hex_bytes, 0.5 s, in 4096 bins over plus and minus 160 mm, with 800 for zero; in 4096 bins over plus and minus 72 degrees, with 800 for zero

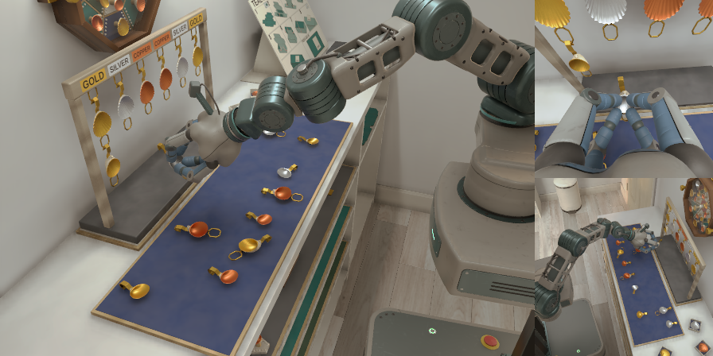R -184 499 795, -73 60 33, 68 59 44, 16, tips 0 -17 157, 19 0 157, 0 18 157, -18 0 157. Base. Camera 631, -1 57 82, 100 2 0

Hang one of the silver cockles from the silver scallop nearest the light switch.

8CC64B975AB99F986DFE9800800800800800800800800800800800800800800800
